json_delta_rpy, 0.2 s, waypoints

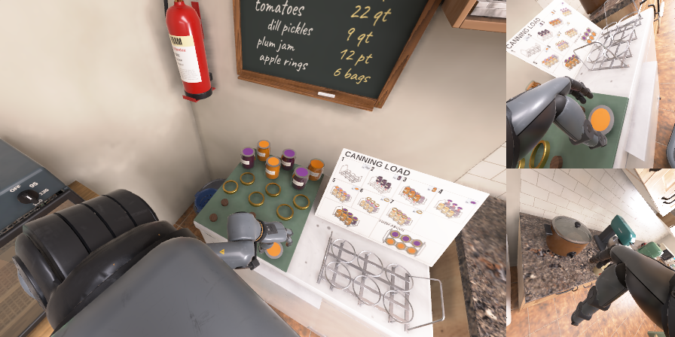R 430 -499 443, 2 -1 -100, 82 -57 2, 96, tips 17 -13 122, 29 106 123, 6 107 125, -18 107 121. L 343 150 63, 1 0 -100, -87 50 -1, 78, tips 16 0 123, 28 -94 125, 6 -94 124, -13 -40 67. Base. Camera 110 51 741, 51 43 -75, 65 -76 0

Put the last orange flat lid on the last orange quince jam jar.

{"right": {"position": {"x": -0.5, "y": -0.2, "z": 0.3}}, "left": {"position": {"x": 1.2, "y": -0.8, "z": -20.4}, "thumb": {"thumb_x": 0.2, "thumb_y": -0.4, "thumb_z": 0.0}, "index": {"index_x": -0.2, "index_y": -0.2, "index_z": 0.0}, "middle": {"middle_x": 0.0, "middle_y": -0.2, "middle_z": 0.0}, "ring": {"ring_x": 0.0, "ring_y": 0.0, "ring_z": 0.1}}, "base": {"forward": 0.3, "left": 0.0, "turn_left": 0.0}}
